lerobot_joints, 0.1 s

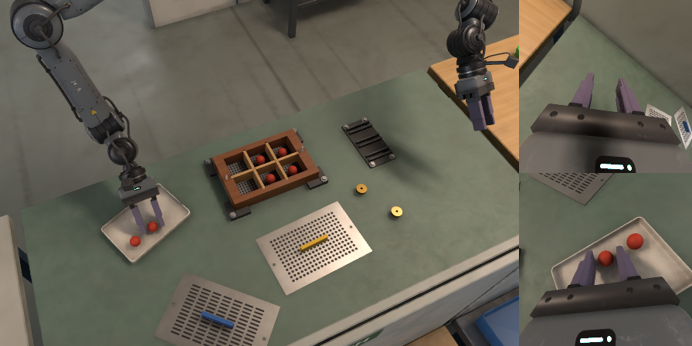R joints 32 79 -104 95 31 -15 -95, 391 -507 23, 76 0 -65, 0 -100 0, 39. L joints 20 66 -39 113 -24 -39 -67, 565 349 208, 77 -4 -64, 25 -90 35, 42. Torso joints 576. Base. Camera 994 -465 1087, -50 22 -84, 41 91 0
{"right_j1.pos": 32.4, "right_j2.pos": 78.7, "right_j3.pos": -103.7, "right_j4.pos": 94.5, "right_j5.pos": 31.4, "right_j6.pos": -14.5, "right_j7.pos": -95.5, "right_grip.pos": 42, "left_j1.pos": 20.1, "left_j2.pos": 66.5, "left_j3.pos": -38.9, "left_j4.pos": 112.5, "left_j5.pos": -23.9, "left_j6.pos": -39.2, "left_j7.pos": -67.3, "left_grip.pos": 44, "t1.pos": 576.3, "forward.pos": 0.0, "left.pos": 0.0, "turn_left.pos": 0.0}

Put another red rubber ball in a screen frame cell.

{"right_j1.pos": 32.4, "right_j2.pos": 78.8, "right_j3.pos": -103.7, "right_j4.pos": 94.6, "right_j5.pos": 31.4, "right_j6.pos": -14.6, "right_j7.pos": -95.5, "right_grip.pos": 21, "left_j1.pos": 20.1, "left_j2.pos": 66.5, "left_j3.pos": -38.9, "left_j4.pos": 112.5, "left_j5.pos": -23.9, "left_j6.pos": -39.2, "left_j7.pos": -67.3, "left_grip.pos": 44, "t1.pos": 576.3, "forward.pos": 0.0, "left.pos": 0.0, "turn_left.pos": 0.0}
